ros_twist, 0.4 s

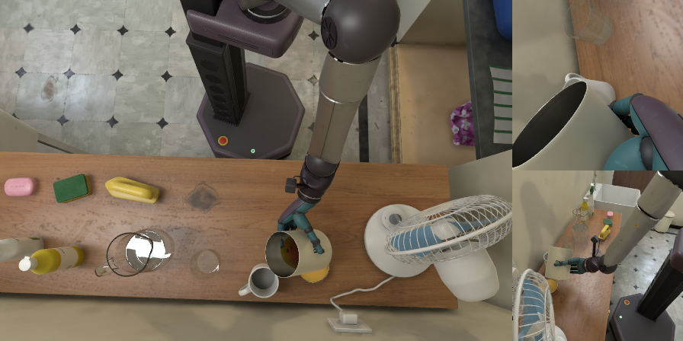R 336 -538 149, 52 -84 -16, -66 -27 -70, 96, tips 15 -15 122, 20 108 123, 4 101 126, -13 100 121, -28 99 105. Camera 222 -519 976, -6 16 -99, 94 33 -1

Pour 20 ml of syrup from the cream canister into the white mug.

twist: {linear: {x: 0.041, y: -0.095, z: 0.015}, angular: {x: 0.23, y: -0.46, z: 0.12}}
gripper: {position: 0.089}
thumb: {thumb_x: -0.004, thumb_y: 0.000, thumb_z: -0.002}
index: {index_x: -0.001, index_y: 0.003, index_z: 0.000}
middle: {middle_x: 0.000, middle_y: 0.000, middle_z: 0.000}
ring: {ring_x: 0.001, ring_y: -0.003, ring_z: 0.000}
little: {little_x: 0.000, little_y: 0.000, little_z: 0.000}
